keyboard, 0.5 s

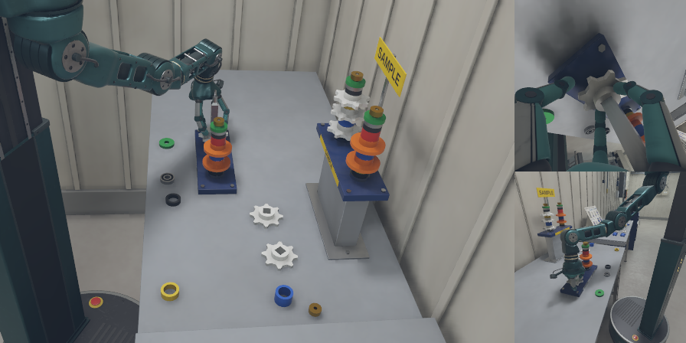R -64 931 1383, 22 91 -35, 48 -42 -77, 61, tips 0 -52 153, 28 16 154, -27 16 154. Base. Camera 995, 5 62 78, 100 -9 0

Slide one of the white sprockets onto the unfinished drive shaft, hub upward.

> index 14 7 4 middle -14 7 4
